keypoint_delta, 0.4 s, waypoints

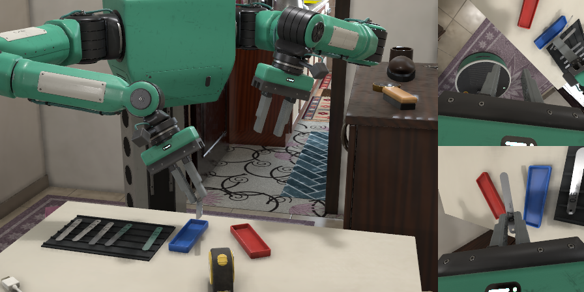R -46 429 1050, 48 84 -26, -86 50 4, 12. L 99 322 1139, -28 96 -6, -89 -28 -35, 36. Camera 514, 0 30 95, 100 1 0

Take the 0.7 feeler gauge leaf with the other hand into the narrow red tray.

R528499493552454525569462520 L505520474473483499470496493
